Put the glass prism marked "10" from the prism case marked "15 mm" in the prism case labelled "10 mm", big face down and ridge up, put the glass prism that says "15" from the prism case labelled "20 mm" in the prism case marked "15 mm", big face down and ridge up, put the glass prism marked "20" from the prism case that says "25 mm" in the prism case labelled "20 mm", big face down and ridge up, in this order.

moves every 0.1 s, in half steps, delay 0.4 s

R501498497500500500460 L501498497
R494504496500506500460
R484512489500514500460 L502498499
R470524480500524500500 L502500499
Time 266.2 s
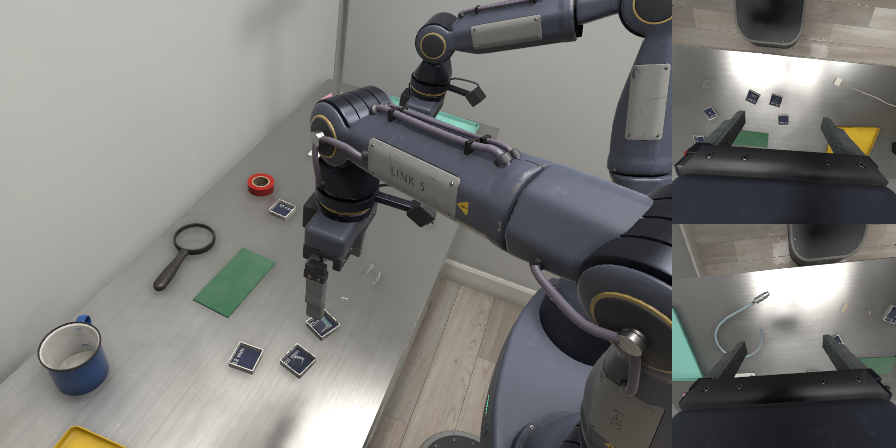C543 R554649461500600500457500409110e619559430 L513632360500600500457500410110e558557298

R460532473500532500460
R453536472500538500460
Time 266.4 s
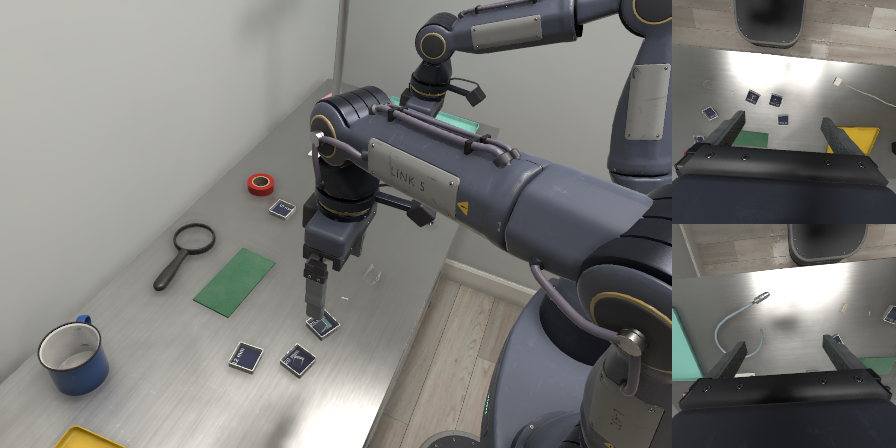C543 R554649461500600500457500410110e619559430 L513631360500600500457500410110e558557298

R453536472501538502460
R449540468501540502460
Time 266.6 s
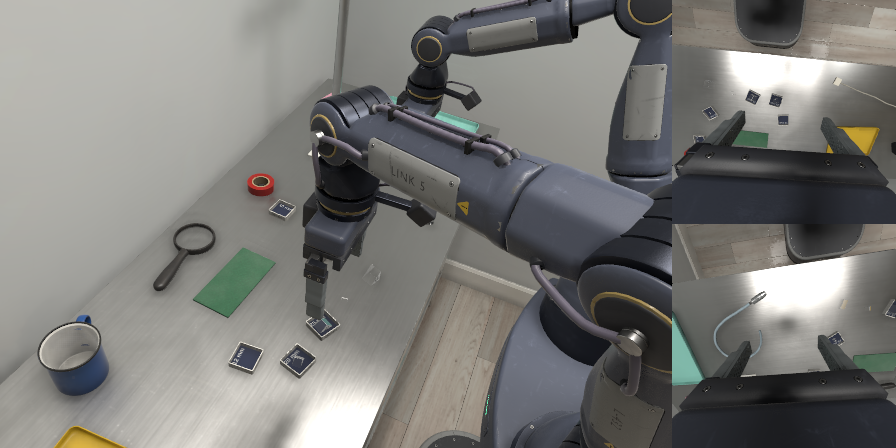C543 R552651460500600500452500412089e617560430 L513631360500600500457500410110e558557298

R449538468500540500460
R450538470500540500473
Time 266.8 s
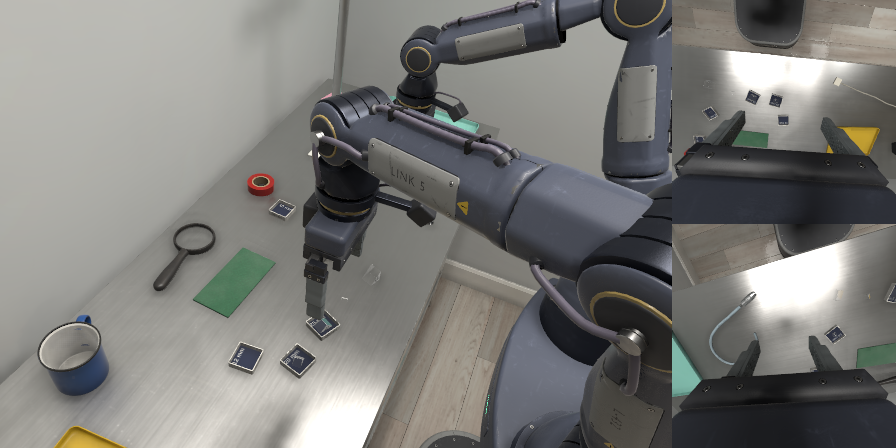C543 R547655457501600500441500419070e613561430 L513632360500600500457500410110e558557298

R451538472501538502500
R450538470501538502500
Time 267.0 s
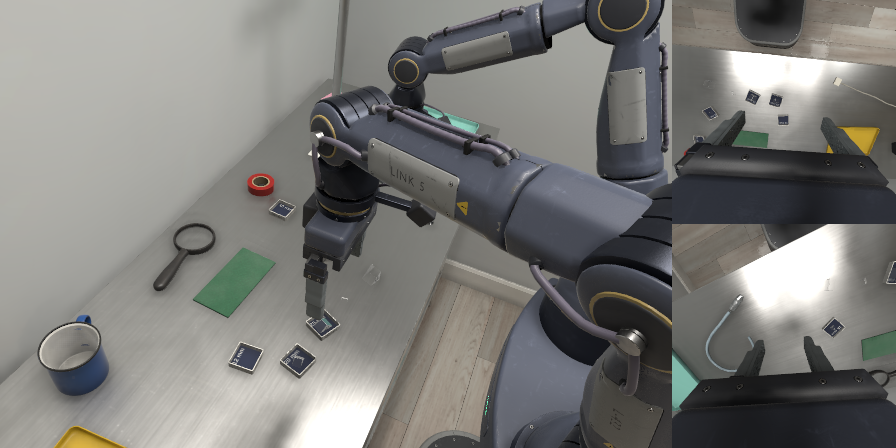C543 R542659454500600500430500428049e608562430 L513632360500600500457500410110e558557298

R450538470500540500500
R452538470500540500500
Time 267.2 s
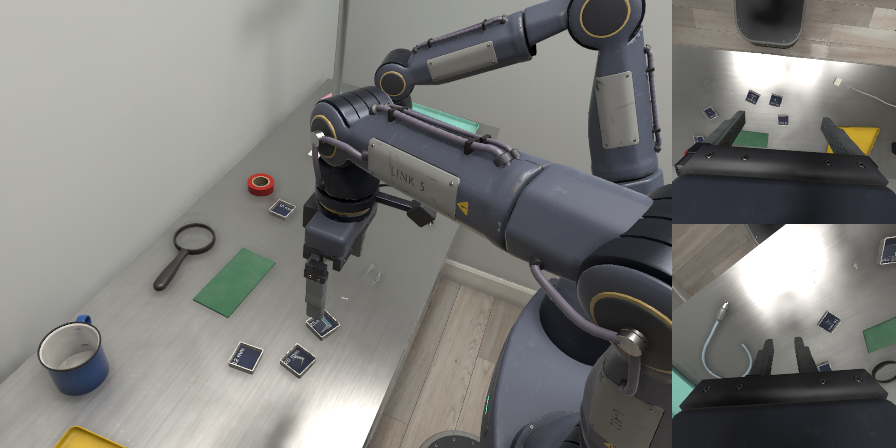C543 R537663451501600500420500439030e602564429 L513632360500600500457500410110e558557298

R453540472501538502500
R453540472501538502500
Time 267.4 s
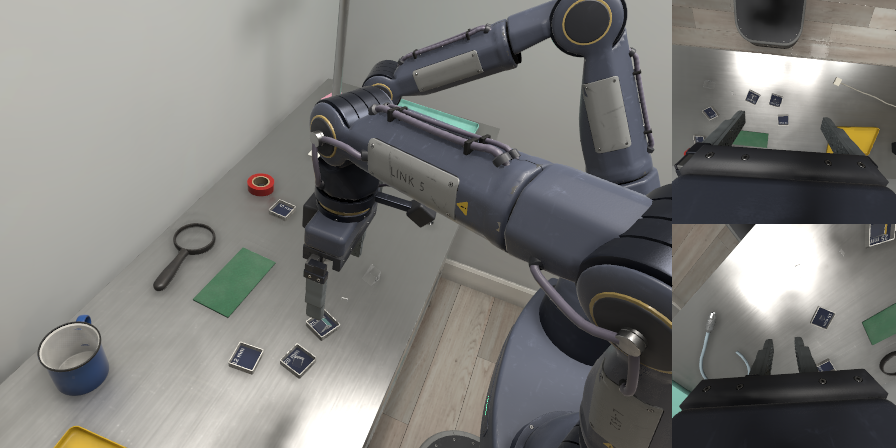C543 R531667448500600500413500451026e596566428 L513632360500600500457500410110e558557298

R455542473500536500500
R460548475500530500500
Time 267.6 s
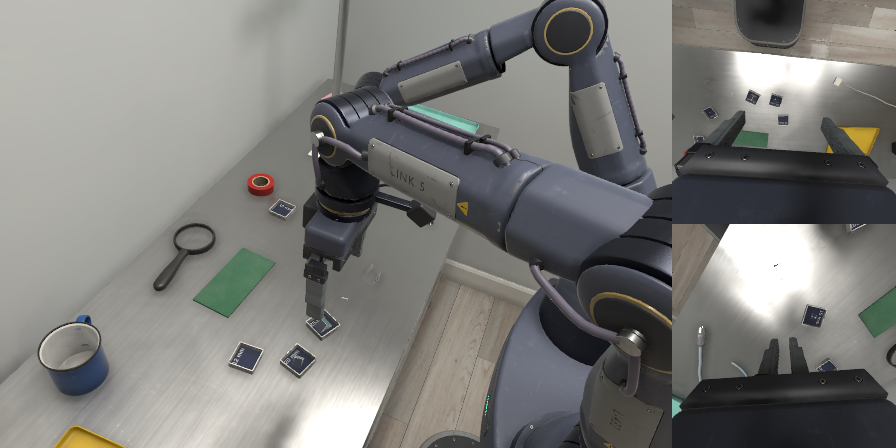C543 R526672445501600500407501464014e590568426 L513632360500600500457500410110e558557298

R468558481501526502500
R479558488501518502500
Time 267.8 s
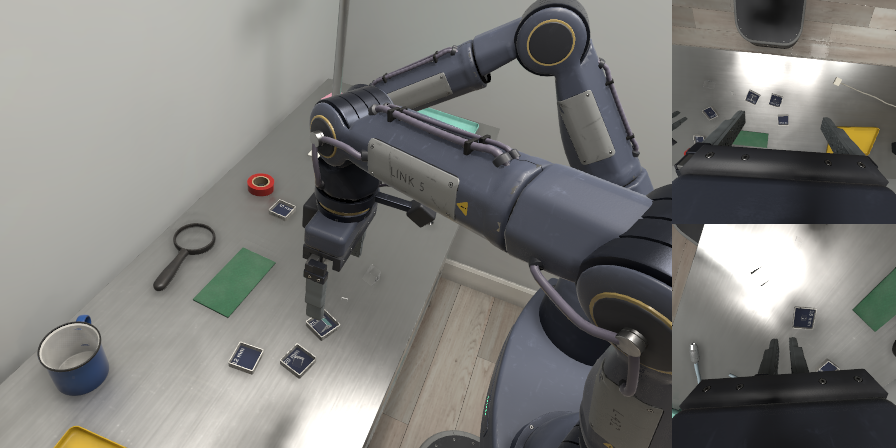C543 R521676442500600500403500477014e584571424 L513632360500600500457500410110e558557298

R491552492
R499534498
